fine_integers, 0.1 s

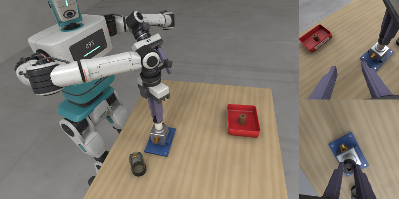R 528 -98 146, 0 0 -100, 92 -39 0, 25. L 464 78 219, 60 -24 -77, -37 -93 0, 58. Base. Camera 875 -568 713, -48 61 -63, 84 53 -13
52799,-9760,14646,26120,17382,8,2450,46357,7810,21928,27852,-5341,10114,5836,0,0,0

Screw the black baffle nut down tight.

52779,-9666,14646,26079,17444,13,3950,46367,7846,21904,27849,-5340,10114,5836,-6,2,1
